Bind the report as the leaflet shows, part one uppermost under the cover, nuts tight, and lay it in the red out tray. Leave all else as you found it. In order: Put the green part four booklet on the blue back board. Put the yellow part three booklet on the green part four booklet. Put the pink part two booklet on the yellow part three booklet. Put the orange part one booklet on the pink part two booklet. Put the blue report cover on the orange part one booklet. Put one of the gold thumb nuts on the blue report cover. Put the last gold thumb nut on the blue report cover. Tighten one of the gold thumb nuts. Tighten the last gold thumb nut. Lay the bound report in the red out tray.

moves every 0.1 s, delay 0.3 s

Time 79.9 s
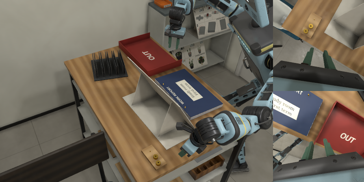C542 R556715586500600500408500538033e598652650 L546732414474593524568500574033e626705437

B498523476
B498521478
B498519480
B498517483
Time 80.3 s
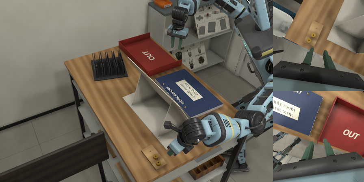C542 R560715586500600500411500546033e608652646 L535732415476593526574500568033e616705431

B498514485
B499512487
B499510490
B499507492
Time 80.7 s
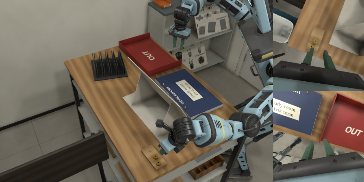C542 R563715585500600500414500551033e614652643 L528732417478593528577500563033e610705427

B499505495
B500503497
hold
hold
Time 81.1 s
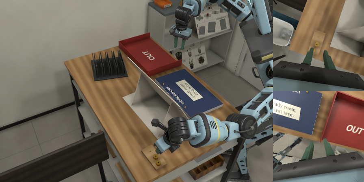C542 R564715585500600500416500554033e618652641 L525732418478593528579500561033e606705426

hold
hold
hold
hold
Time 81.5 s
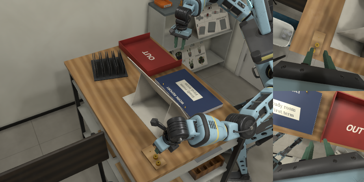C542 R564715585500600500416500554033e618652641 L524732418478593528579500561033e605705426

R500500500500480500500 L497509503
R500500500500460500500 L493519506
R499501501500453500500 L489530509
R500500501500453500500e498507503 L488535510
R500500500500453500500 L492533507
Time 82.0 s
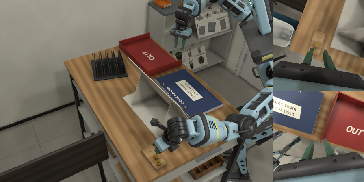C542 R564715585500600500410500543033e618652641 L524733418478593528579500561033e605706426

R500500499500452500500 L497528503
R500501500500452500500e498508503 L499519500
R500500500499453500500 L500512500500500500467
R500500500499453500500 L500507500
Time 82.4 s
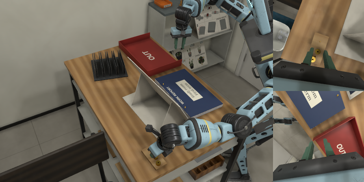C542 R564715585501600500407501464033e616658643 L519749422479593528579500561033e603711430

R499501500500453500500e499506502
R499500500500453501500
R499499499500456501500
R499500500500472500500
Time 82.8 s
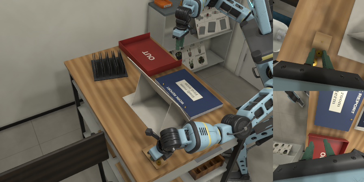C542 R564715586501600499446500416033e615661644 L519752422477593528579501561019e604712430

L500505501
L500496501
L501485500
L504469498500501501500
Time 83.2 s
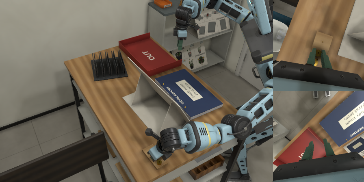C542 R564715586500600499504499400033e615663644 L519752422478593528579501561019e604712430

R501500500 L510461493499501502500
L522471484497501503500
L534485477496502504500
L540492476497503505500e544515465
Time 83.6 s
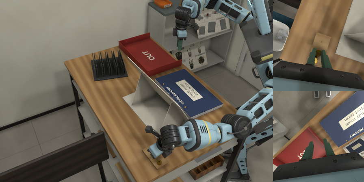C542 R564715586500600499503499400033e615663644 L520745422478593528580500560018e604710429

L542492481497504506500e548510465
L541490499500507506500
L538487517503511506500e543503476
L536485530505513505500e541496478
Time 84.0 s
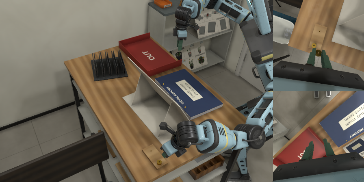C542 R564715585500600499503499400033e615663644 L533736413473593524581509558019e617714417

L536484537506514505500e536499484
L536485539507514506500e528507492
L537484539507514506500
L537484539507514505500e522512498
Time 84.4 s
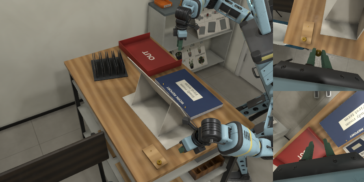C542 R564715585500600499503499400033e615663644 L552730421468589532588516544019e640716404

L536485540507514505500e517512500
L529488541506513504500
L518493542504511502500
L502500544501507499500e488497502
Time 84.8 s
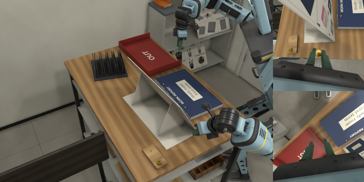C542 R564715585500600499503499400033e615663644 L566724436468583545593520529018e648720403

L488506546499503497500e475492504
L482509546498501497500e468492507
L481510545497500497500e463499514
L480510546497500497500e459504521
